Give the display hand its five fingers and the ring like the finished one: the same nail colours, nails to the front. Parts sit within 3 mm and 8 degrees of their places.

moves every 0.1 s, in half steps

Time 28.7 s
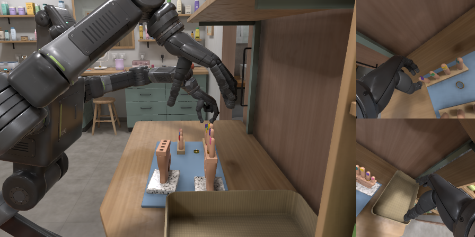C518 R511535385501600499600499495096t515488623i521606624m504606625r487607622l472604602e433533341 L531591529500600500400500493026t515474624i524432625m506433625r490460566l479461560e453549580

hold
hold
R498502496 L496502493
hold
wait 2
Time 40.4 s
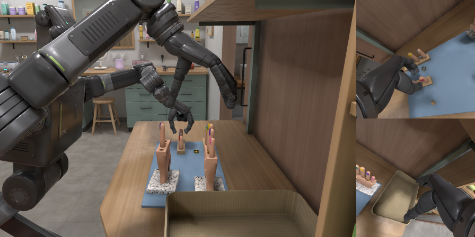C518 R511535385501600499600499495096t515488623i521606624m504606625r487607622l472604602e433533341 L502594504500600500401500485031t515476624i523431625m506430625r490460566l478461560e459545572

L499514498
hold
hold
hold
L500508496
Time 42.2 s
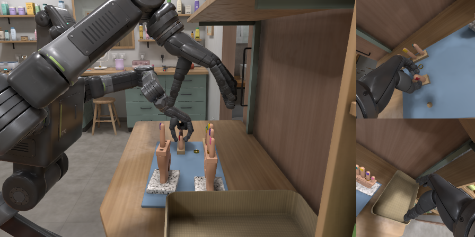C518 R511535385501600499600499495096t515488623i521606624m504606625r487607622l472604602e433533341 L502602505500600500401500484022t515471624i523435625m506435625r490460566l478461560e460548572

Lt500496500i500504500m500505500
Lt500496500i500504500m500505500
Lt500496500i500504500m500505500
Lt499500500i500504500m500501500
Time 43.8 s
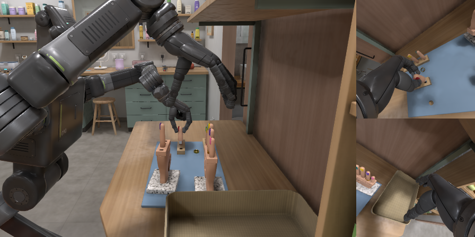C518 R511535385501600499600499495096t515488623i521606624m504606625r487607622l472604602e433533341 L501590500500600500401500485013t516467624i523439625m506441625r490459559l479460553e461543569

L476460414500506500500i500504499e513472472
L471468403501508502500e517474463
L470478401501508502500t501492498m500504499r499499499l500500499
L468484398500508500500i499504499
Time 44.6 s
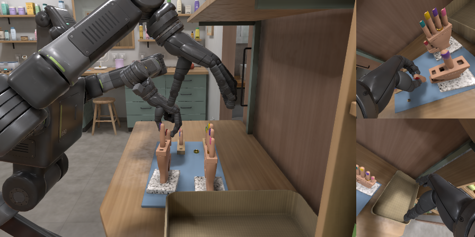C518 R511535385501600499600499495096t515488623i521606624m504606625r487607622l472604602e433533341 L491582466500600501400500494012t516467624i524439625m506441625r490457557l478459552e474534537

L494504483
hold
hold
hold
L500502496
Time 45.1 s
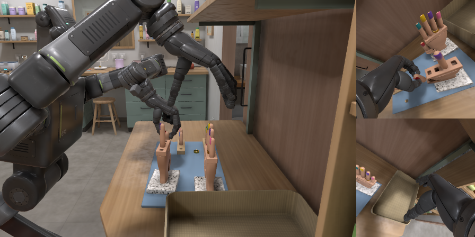C518 R511535385501600499600499495096t515488623i521606624m504606625r487607622l472604602e433533341 L490583464500600500400500496012t516467624i524439625m506441625r490457556l478458551e474534535

L498502492502498499500
L499502489
L498502487502498499500
L498504487502498499500
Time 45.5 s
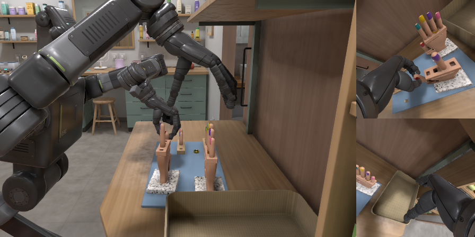C518 R511535385501600499600499495096t515488623i521606624m504606625r487607622l472604602e433533341 L490583463501600501400501494012t516467624i524439625m506441625r490457556l478458551e475534533

L497504486501498497500e493498530
L497504486501498497500
L497502486501498497500
L498504487502498499500
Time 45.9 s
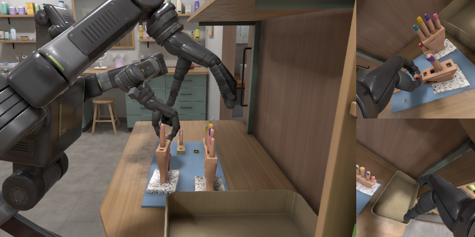C518 R511535385501600499600499495096t515488623i521606624m504606625r487607622l472604602e433533341 L490583460502600501400502493012t516467624i524439625m506441625r490457556l478458551e475533530

L500504491
hold
L499504498
L499504498
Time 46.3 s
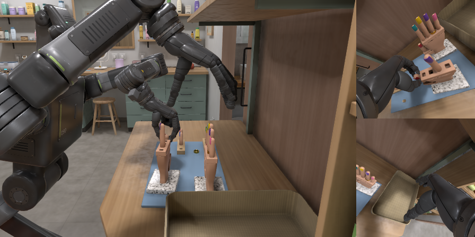C518 R511535385501600499600499495096t515488623i521606624m504606625r487607622l472604602e433533341 L490584460502600502400503492012t516467624i524439625m506441625r490457556l478458551e475533529

L498508496
L498508496
L498510496
L501512497
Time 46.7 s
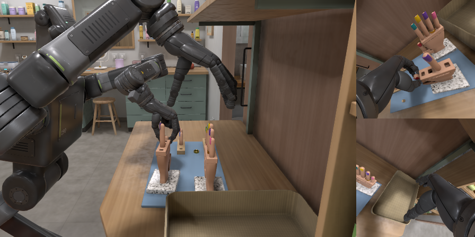C518 R511535385501600499600499495096t515488623i521606624m504606625r487607622l472604602e433533341 L490585460503600502400503492012t516467624i524439625m506441625r490457556l478458551e475534529

L501512497
L498512496
L498512496
L498512496
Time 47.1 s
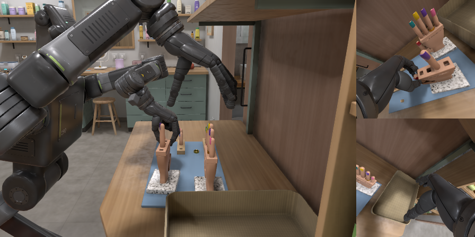C518 R511535385501600499600499495096t515488623i521606624m504606625r487607622l472604602e433533341 L490588460502600502400503492012t516467624i524439625m506441625r490457556l478458551e476535529

L501508497
hold
R496502497 L498500496
hold
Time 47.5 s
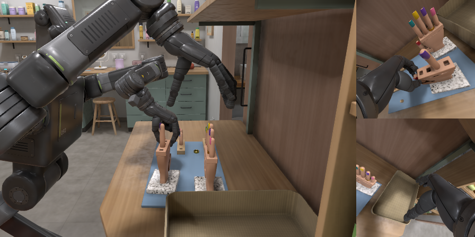C518 R511535385501600499600499495096t515488623i521606624m504606625r487607622l472604602e433533341 L490588460503600502400503492012t516467624i524439625m506441625r490457556l478458551e476536529

hold
hold
R498502496
hold
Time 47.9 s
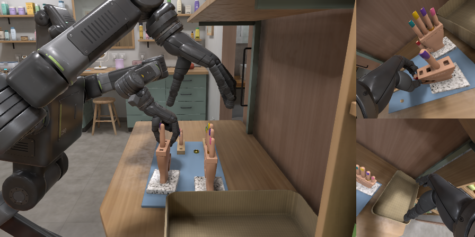C518 R511535385501600499600499495096t515488623i521606624m504606625r487607622l472604602e433533341 L490588460503600502400503492012t516467624i524439625m506441625r490457556l478458551e476536529

L501502497t500495499i499503499m500503499
Lt500499500i500501500m500501500
Lt500501500i500499500m500499500
Lt500501500i500498500m500498500
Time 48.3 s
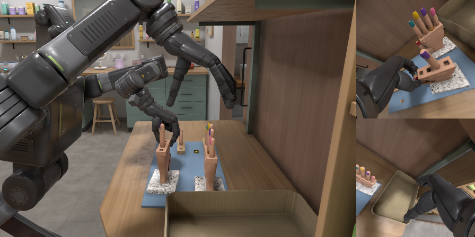C518 R511535385501600499600499495096t515488623i521606624m504606625r487607622l472604602e433533341 L490588460503600502400503492014t516468625i524439625m506440626r490457556l478458551e476536529

Lt500502500i500497500m500497500
Lt500502500i500497500m500497500
Lt500506500i500494500m500492500r500501502l500501501
Lt500506500i500494500r500500504l501502505
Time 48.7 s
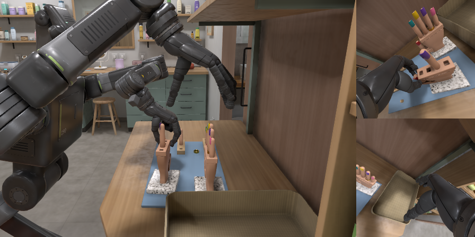C518 R511535385501600499600499495096t515488623i521606624m504606625r487607622l472604602e433533341 L490588460502600502400503492023t515472625i524434625m506434626r490458557l478458551e476536529

Lr500501504l500501503
Ll501502506
Lr500503504
Lr500502504
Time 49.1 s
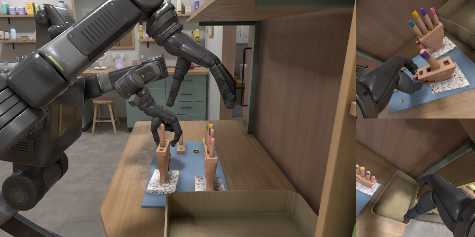C518 R511535385501600499600499495096t515488623i521606624m504606625r487607622l472604602e433533341 L490588460502600502400503492030t515475625i524430625m506431626r490459562l479461558e476536529

L498500496r500501504l500500502
L498494496r500500502
L500486496r500500502
L501476497
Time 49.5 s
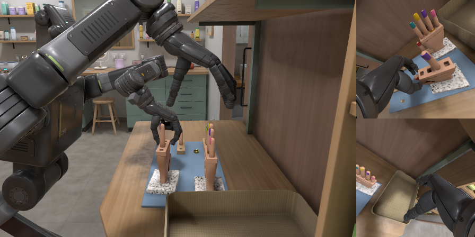C518 R511535385501600499600499495096t515488623i521606624m504606625r487607622l472604602e433533341 L490586460502600502400503493030t515475625i524430625m506431626r490460565l478461559e476535529

L499468498
L499460498
L500460496
L500470496
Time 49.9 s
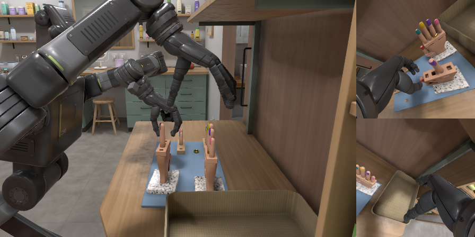C518 R511535385501600499600499495096t515488623i521606624m504606625r487607622l472604602e433533341 L490578460503600502400503492030t515475625i524430625m506431626r490460566l478461559e475531529

L498480496
hold
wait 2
Lt500501500
Lt499506501i499493502m499505497
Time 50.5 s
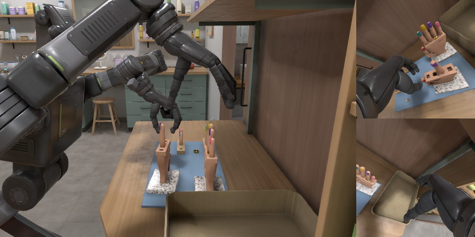C518 R511535385501600499600499495096t515488623i521606624m504606625r487607622l472604602e433533341 L490576460502600502400503492031t515476625i524430625m506431626r490460566l478461559e474530529

Lt500518502i497480502m499518483
Lt500529500i495472500m499525465
Lt500530497i493472496m500519455
Lt500521496i494482496m501509470
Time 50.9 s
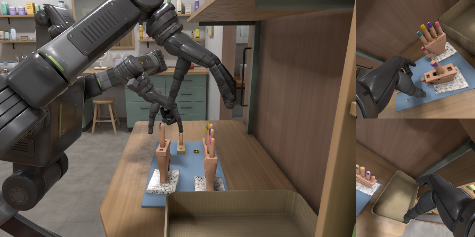C518 R511535385501600499600499495096t515488623i521606624m504606625r487607622l472604602e433533341 L490576460502600502400503492063t515506625i518400625m505457584r490460566l478461559e474530529

Lm501500484
Lm501500494
hold
Lm500500498
hold
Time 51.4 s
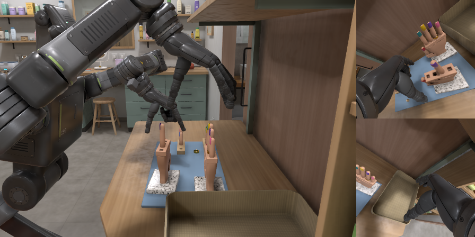C518 R511535385501600499600499495096t515488623i521606624m504606625r487607622l472604602e433533341 L490577460502600502400503492072t515512623i515394624m506456574r490460566l478461559e474530529

hold
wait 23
L504502505500494500500t500491502i500503501e490494547
L509506514500488500500t500486502i500508502e486488554
L516508523500480500500t500484500i500511502e484486559
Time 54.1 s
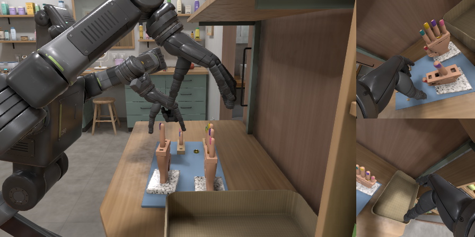C518 R511535385501600499600499495096t515488623i521606624m504606625r487607622l472604602e433533341 L491577462502600502401503487060t515502625i515400625m506456574r490460566l478461559e473528530

L519514531500474500500t500488495i500512501e486492558
L526520539498466501500t500489489i500511495e482486560
L528522544498460501500t501489484i500510491e483488562
L530526548500456500500t501491487i500511484e487496555
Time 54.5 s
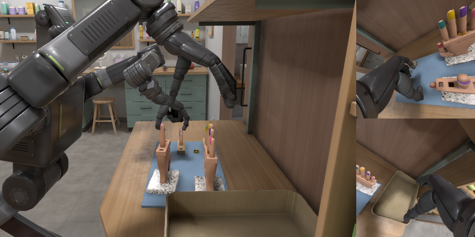C518 R511535385501600499600499495096t515488623i521606624m504606625r487607622l472604602e433533341 L496581471502600501407502463036t516487612i515415619m506456574r490460566l478461559e472525533

L531536550500454500500t501491492i501510486e487496551
L534540548500454500500t500496497i501510491e490502552
L534540548498454501500t500497499i500503497e492508548
L532544547498452501500t500497499i500503499e494510543
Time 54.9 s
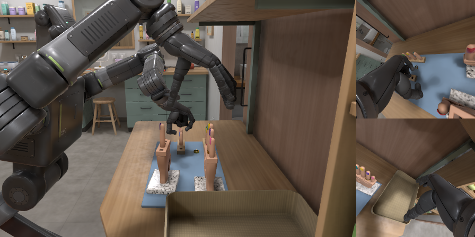C518 R511535385501600499600499495096t515488623i521606624m504606625r487607622l472604602e433533341 L503589481500600501424501435025t516481607i516425608m506456574r490460566l478461559e471525534

L531544545499452498500t500499499e495510540
L531548545500454500500t500497499i500504498m500500498r500499498l501500498e500522540
L531546545500458500500t501500500i500501500m500500501r500499500l501500501e501528544
L533548549500462500500t500499500i500502500m500500499l501500500e500530549
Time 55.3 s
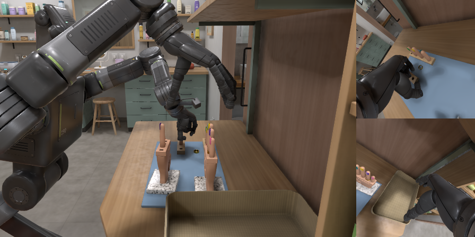C518 R511535385501600499600499495096t515488623i521606624m504606625r487607622l472604602e433533341 L509598491500600500448500414022t517479606i517428607m506456574r490459565l479461559e473528535

L531548550500468500500t500501501i500500501m500500501r500500501l500500501
L530548548500476500500t500499500i500502500
L528548544500486500500i500500501
L523544538500492500500
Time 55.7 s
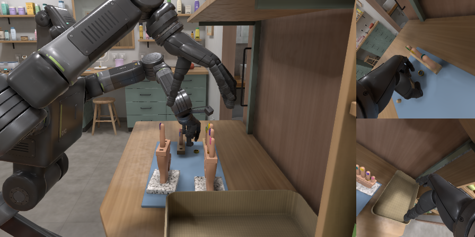C518 R511535385501600499600499495096t515488623i521606624m504606625r487607622l472604602e433533341 L515608501500600500462500408021t517478606i517429608m506456574r490459566l479461559e474534539

L517540530i500499500
L512532521502498499500
L508528512
L504520505
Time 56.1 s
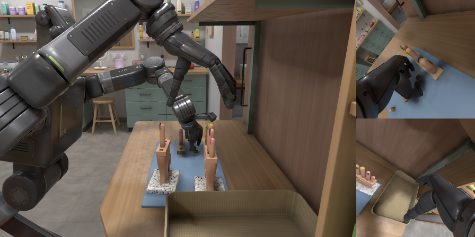C518 R511535385501600499600499495096t515488623i521606624m504606625r487607622l472604602e433533341 L518614505500600500463500407021t517478606i517428608m506456574r490459566l479461559e474539541

L500514500
hold
hold
hold
L501504497
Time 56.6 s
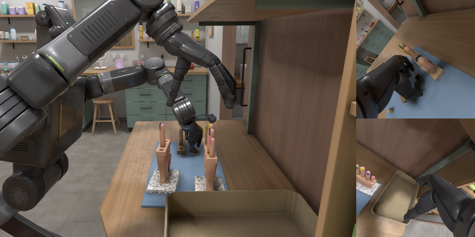C518 R511535385501600499600499495096t515488623i521606624m504606625r487607622l472604602e433533341 L518616505500600500463500407021t517478606i517428607m506456574r490459566l479461559e474540541

L499508498
L499512498498500501500
L499512498
L499510498
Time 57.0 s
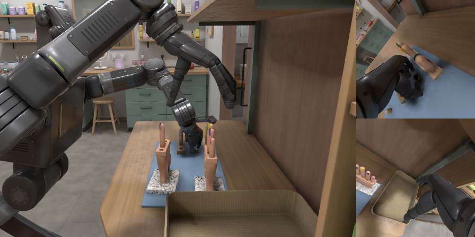C518 R511535385501600499600499495096t515488623i521606624m504606625r487607622l472604602e433533341 L518618505500600499463499407021t517478606i517428607m506456574r490459566l479461559e475541542

L499510498
L499510498
L499510498
L499508498
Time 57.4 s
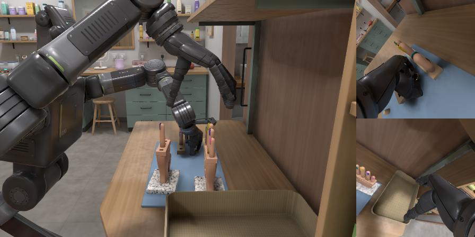C518 R511535385501600499600499495096t515488623i521606624m504606625r487607622l472604602e433533341 L518619506500600500463500407021t517478606i517428607m506456574r490459566l479461559e475542541

L499508498
R496502497 L498500496
hold
Li500500501
hold
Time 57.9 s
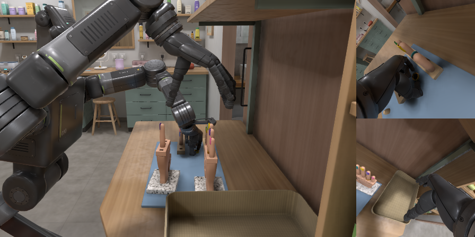C518 R510535385501600499600499495096t515488623i521606624m504606625r487607622l472604602e433533341 L518619505500600500463500407021t517478606i517428607m506456574r490459566l479461559e475542541

Li500500501
hold
Lt500498500i500503500
L501502497t500496500i500505500
Lt501496500
Lt501497500i501505500
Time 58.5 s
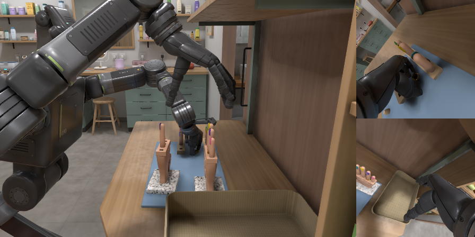C518 R510535385501600499600499495096t515488623i521606624m504606625r487607622l472604602e433533341 L518619505500600500463500407016t517475606i517432608m506456574r490459566l479461559e475542541

Li501505500
Lt500498500i501505500
Lt500498500i500505500
Lt500497500i500505500
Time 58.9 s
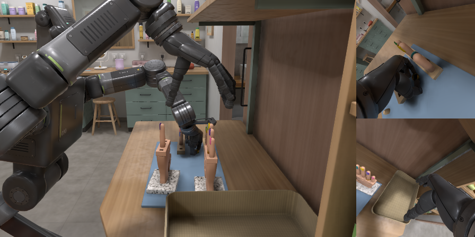C518 R510535385501600499600499495096t515488623i521606624m504606625r487607622l472604602e433533341 L518619505500600500463499407011t517472606i518437608m506456574r490459566l479461559e475542541

Lt500501500i500501500
L499502498t500499499i500502499m500500499r500500499
Lt500497499i501503498m500500497r500500497l500500497
Ll501500497
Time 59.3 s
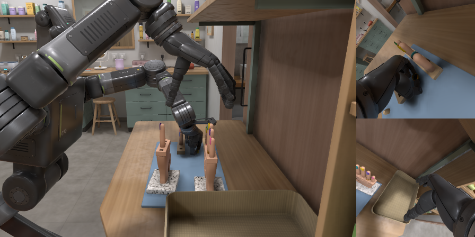C518 R510535385501600499600499495096t515488623i521606624m504606625r487607622l472604602e433533341 L518619505500600499463499407010t517472606i518438608m506456573r490459565l479461559e475542541

Lt500496499i501504499m500500497r500500497
Lm500500497r500500497l501499498
L499496498m500500497l500500498
L499490498m500500497r500500497l500500498
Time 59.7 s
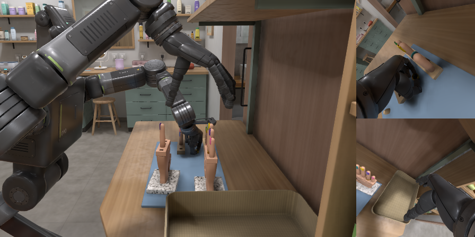C518 R510535385501600499600499495096t515488623i521606624m504606625r487607622l472604602e433533341 L518619505500600500463500407009t517470606i518437608m506456569r490460561l479460555e475542541

L496480493m500500497r500500497l500500498
L491466482500502500500
L481454465500508500500m500500497r500499498l500499498
L470446448500516500500
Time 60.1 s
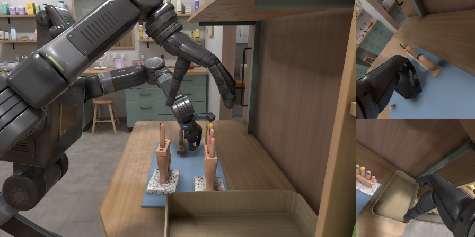C518 R510535385501600499600499495096t515488623i521606624m504606625r487607622l472604602e433533341 L516612503500600499461499408008t518470606i518437608m506456566r490459558l479460553e474539541

L461444434500526500500
L456440424502536499500m500499500r499499499l500499500e486456507
L457438421502542499500
L457434421500546500500
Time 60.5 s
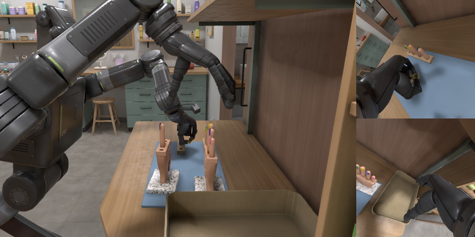C518 R510535385501600499600499495096t515488623i521606624m504606625r487607622l472604602e433534341 L508600488500600500441500419009t518470606i518437608m506456565r490458557l478459552e473530535

L458430423500548500500
L459430424500548500500
L461430424500548500500e477458518
L463430424500548500500
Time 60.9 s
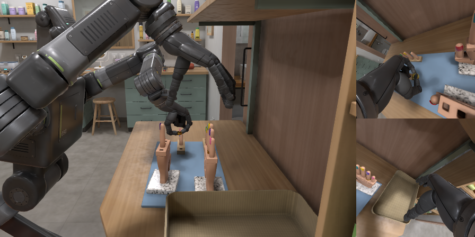C518 R510535385501600499600499495096t515488623i521606624m504606625r487607622l472604602e433534341 L499586473500600500417500444009t518470606i518437608m506455565r490458557l478459552e471522530

L462428423500548500500
L464428422501548502500
L468432420500546500500
L470438417500542500500
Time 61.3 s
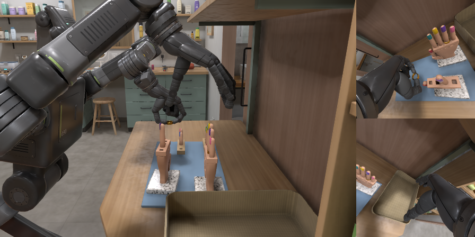C518 R510535385501600499600499495096t515488623i521606624m504606625r487607622l472604602e433534341 L492571458500600500403500475009t518470606i518437608m506455565r490458557l478459552e468515523

L475454421500534500500e488480508
L482472431500526500500
L489490450500516500500
L496504469
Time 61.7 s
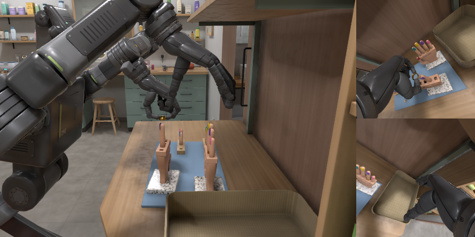C518 R510535385501600499600499495096t515488623i521606624m504606625r487607622l472604602e433533341 L488564444500600501400500494009t518470606i518437608m506455565r490458557l478459552e466512515

L499508485
hold
hold
hold
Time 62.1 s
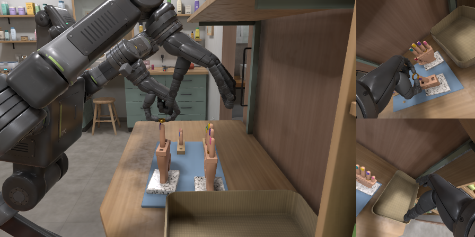C518 R510535385501600499600499495096t515488623i521606624m504606625r487607622l472604602e433533341 L488565443500600501400500494009t518470606i518437608m506455565r490458557l478459552e466513514

hold
hold
L500506496498500501500
L500510496
L500510496
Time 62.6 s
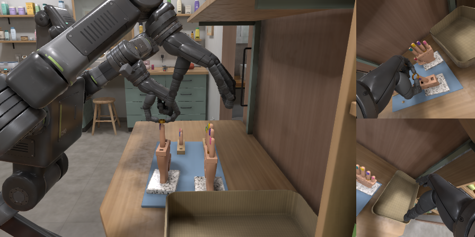C518 R510535385501600499600499495096t515488623i521606624m504606625r487607622l472604602e433533341 L488566443500600500400500494009t518470606i518437608m506455565r490458557l478459552e467513514

L500510496
L498510496
L498512496
L498512496
